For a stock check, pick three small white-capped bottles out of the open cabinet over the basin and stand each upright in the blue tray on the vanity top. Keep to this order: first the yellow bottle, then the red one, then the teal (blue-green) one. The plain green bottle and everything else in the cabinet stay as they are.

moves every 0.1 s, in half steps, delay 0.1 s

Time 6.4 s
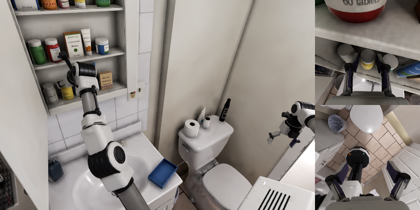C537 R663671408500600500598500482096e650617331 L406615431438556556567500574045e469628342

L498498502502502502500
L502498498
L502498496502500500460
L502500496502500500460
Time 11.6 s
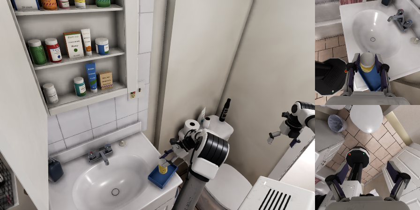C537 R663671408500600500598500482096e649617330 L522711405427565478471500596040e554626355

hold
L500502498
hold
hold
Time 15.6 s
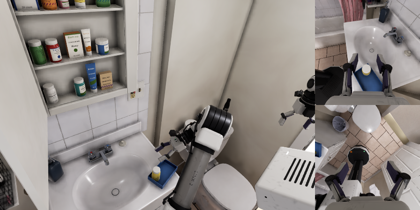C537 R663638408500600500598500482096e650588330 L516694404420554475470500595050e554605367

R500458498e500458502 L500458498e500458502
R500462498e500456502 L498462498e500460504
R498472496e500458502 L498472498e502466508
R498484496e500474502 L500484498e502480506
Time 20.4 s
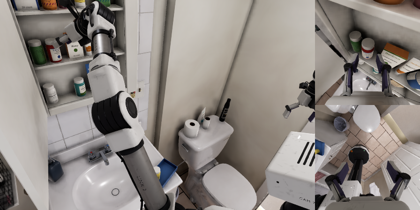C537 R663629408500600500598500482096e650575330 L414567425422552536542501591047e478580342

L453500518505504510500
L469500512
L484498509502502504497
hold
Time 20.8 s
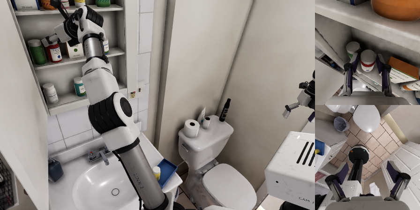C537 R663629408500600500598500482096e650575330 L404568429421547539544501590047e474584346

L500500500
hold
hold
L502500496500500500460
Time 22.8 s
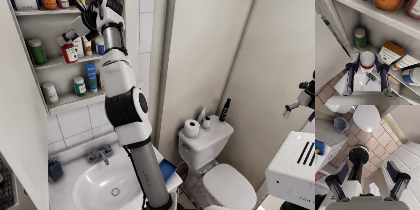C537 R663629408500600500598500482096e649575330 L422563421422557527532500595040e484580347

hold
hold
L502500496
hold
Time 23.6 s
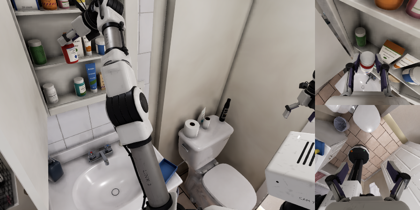C537 R663629408500600500598500482096e650575330 L422563421422557526532500595040e485580348

hold
hold
hold
R500508498e500508502 L502506496e500506502
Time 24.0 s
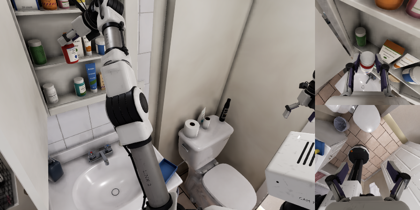C537 R663629408500600500598500482096e650575330 L422563421422557526532500595040e485580347

R500518498e500518502 L502516494e500518502
R502532496e500532502 L500530496e500532502
R502544496e500540500 L500542496e498540498
R502552498e500544500 L502552496e495540490
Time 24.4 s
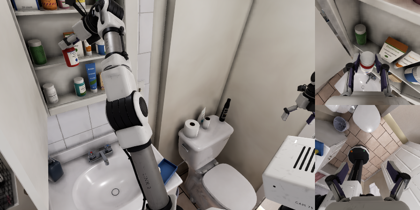C537 R663633408500600500598500482096e649578331 L422567421422557526532500595040e485583347

R500554498e500544502 L502556496e493540488
R500550496e500544502 L502550496e496542494
R500546496e500544500 L502544496e500544502
R502540498e500544500 L502538496e504544506
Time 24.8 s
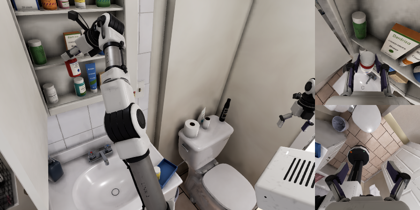C537 R663644408500600500598500482096e649587331 L422578421422557526532500595040e483591345

R502542496e500544500 L502542496e502544504
R502544496e500544500 L502544496e500544502
R500546496e500544502 L500544496e500544502
R500544498e500544502 L500542496e500544504
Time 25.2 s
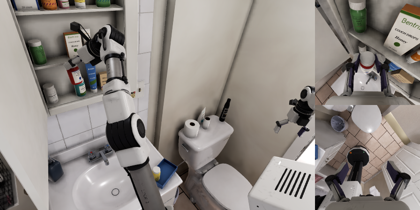C537 R663653408500600500598500482096e650596330 L422587421422557526532500595040e484600345

R500542498e500544502 L502542496e502544504
R502542498e500544502 L502544496e502544502
R502546496e500544502 L502544496e500544502
R502546496e500544502 L500544496e500546502
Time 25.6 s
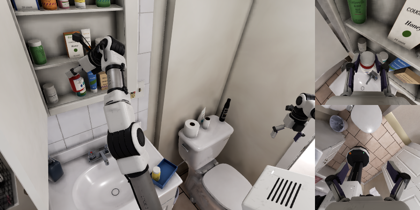C537 R663661408500600500598500482096e649605331 L422596421422557526532500595040e484609345

R500542498e500544502 L500542498e502544504
R500536498e500544502 L502538498e505546510
R500528498e500540502 L502526496e509544518
R502514496e500524500 L502512496e507526514
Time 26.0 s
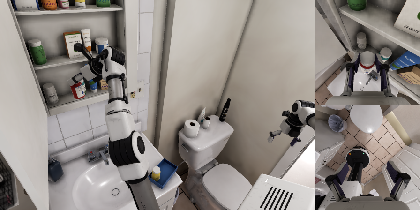C537 R663670408500600500598500482096e649614331 L422604421423558526532500595040e484618346

hold
hold
hold
hold
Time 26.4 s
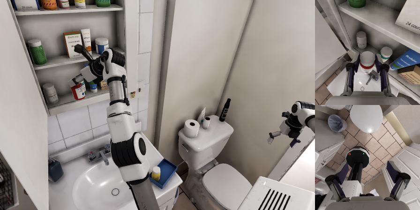C537 R663670408500600500598500482096e650617330 L422605420422557526532500595040e485622348

L523510487500492498500
R500502498 L545518474498484496500
L568530469498478496500
L579544474496472496500
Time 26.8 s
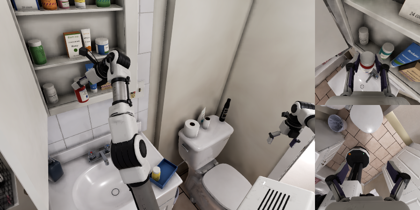C537 R663670408500600500598500482096e650617331 L428607418421558520525500597040e486620344

L585558484496468496500
L586564492498468498500
L584568494500472502500
L584572494502476504500
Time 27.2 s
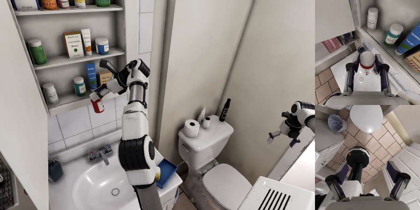C537 R663671408500600500598500482096e649617331 L445619416419558503504501600040e492616341

L585574492502480502500
L583574492500480502500
L583574492500482502500
L585576490500482502500
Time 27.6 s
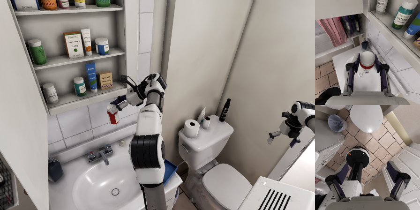C537 R663670408500600500598500482096e649617330 L462633414417555491490500599040e500614341

L585578490500482500500
L585576490500480500500
L585578490500480500500
L585578490498480500500
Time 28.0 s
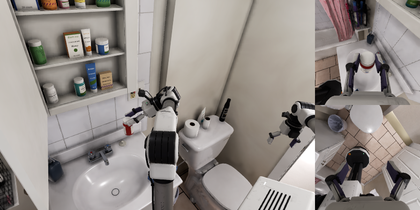C537 R663670408500600500598500482096e649617330 L479649413417553481477500597040e511614345

L585576490498478500500
L585576490498476500500
L587576490500476500500
L586576492500476500500
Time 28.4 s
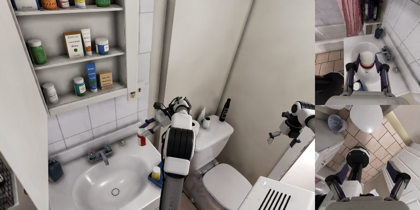C537 R663671408500600500598500482096e649617330 L496664411420551468463500593040e525617352

L585574492498476500500
L583574492498476500500
L583578492500476502500
L580578494500478502500
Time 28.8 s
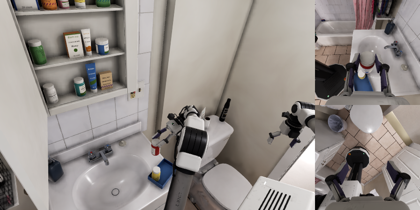C537 R663671408500600500598500482096e649617330 L514679410425549455448500586040e538624361

L574584496498478500500
L564590495498480500500
L542596498498484500500
L524600499498490500500
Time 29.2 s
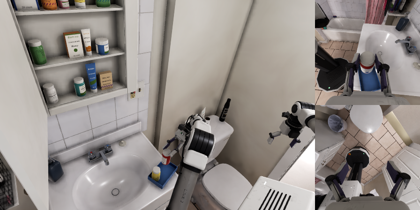C537 R663671408500600500598500482096e649617330 L528696409431547444437500578040e548634370

L510600499498494500500
L502596498
L500582498500500500500
L500568498
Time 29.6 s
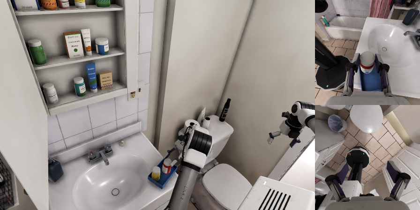C537 R663671408500600500598500482096e649617330 L530716409433545441434500575040e551645378

L500552498
L500538498502500498510
L498520498
L498508498500500500500
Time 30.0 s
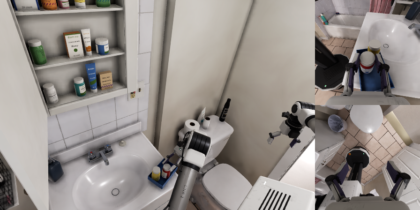C537 R663671408500600500598500482096e649617330 L530726409433545441434500575044e552651382

hold
hold
hold
hold
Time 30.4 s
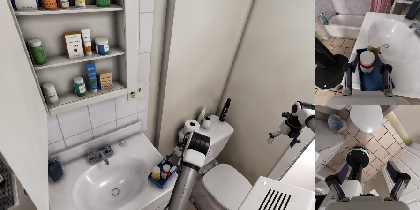C537 R663671408500600500598500482096e649617330 L530726409433545441434500575051e552652382

hold
L498502500
hold
hold
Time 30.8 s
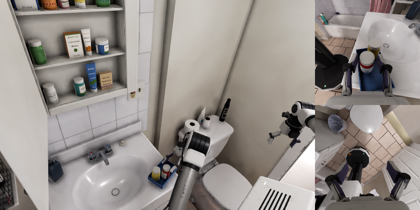C537 R663671408500600500598500482096e649617330 L530726409433545441434500575051e552652382

hold
L504478502
L508452506
L506426508502506500500
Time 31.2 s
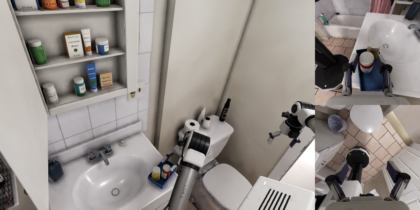C537 R663671408500600500598500482096e649617330 L530723410433545441434500575051e552651382

L498410508502512498500
L484400505502518498500
L468396504502526498500
L450404505502530498500
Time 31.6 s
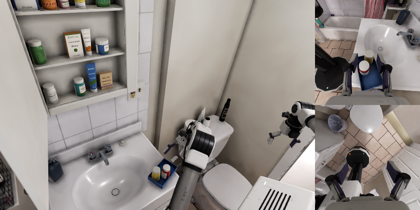C537 R663671408500600500598500482096e649617330 L529704412428547449442500581051e552641375

L436410507502530496500
L425416508502530494500
L419422508502532494500
L417424508502532494500
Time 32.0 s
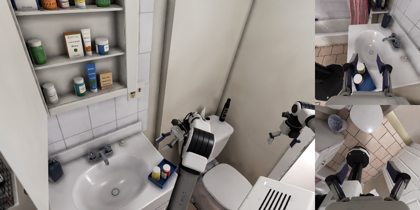C537 R663671408500600500598500482096e649617330 L515686414421551466460500592051e545628363

L417424510502532494500
L417422512502532494500
L417422512502530496500
L417422514502528496500
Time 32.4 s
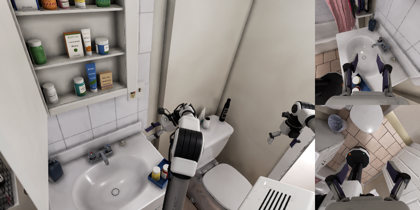C537 R663671408500600500598500482096e650617330 L498669416418556484481500598051e531617352

L419424516500526494500
L419422516500524494500
L417422518500524494497
L415420518500522494500
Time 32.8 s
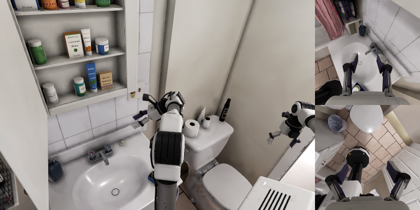C537 R663671408500600500598500482096e650617330 L482653420420560499499501600051e515613344

L417420518500520494500
L417420516498520494500
L417422516498522494500
L413426514498524494500
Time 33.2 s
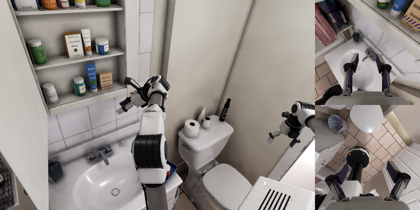C537 R663671408500600500598500482096e649617330 L465636423425565509514501599048e502613341

L413430512498528496500
L411434510500534498500
L411438510502536500500
L418448506502536502500
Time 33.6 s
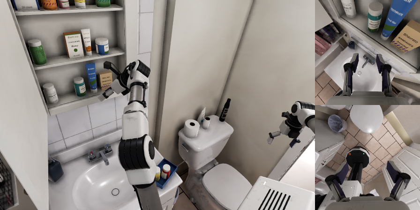C537 R663671408500600500598500482096e649617330 L447622426431568524534502594048e492616341

L432460505504534504500
L450472503506528504500
L466482500506522504500
L484492499504512504500
